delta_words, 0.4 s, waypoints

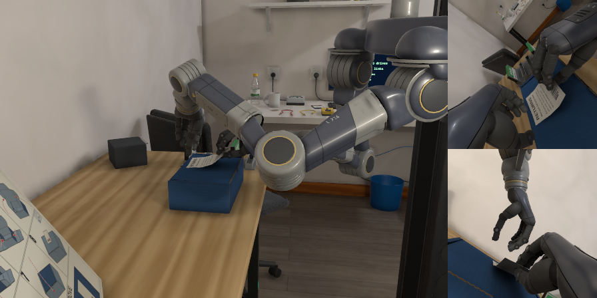R -8 324 1099, -79 59 15, -58 -81 11, 0, tips 16 42 123, 21 53 124, 5 56 123, -12 52 121, -28 54 109. L -92 300 1068, -19 98 7, -12 5 -99, 32, tips 15 -24 124, 21 -70 126, 4 -71 126, -13 -71 121, -27 -73 109. Base. Camera 1238, 0 27 96, 100 1 0

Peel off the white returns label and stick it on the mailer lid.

R right 3 down 11 tipaway 0t502506498i499495498m500498499r500499500l500500500 L right 1 down 30 away 47 tipnear 3 cw 4 tipright 1 open 1t500500500i500500500m500500500r500500500l500500500 B500500500
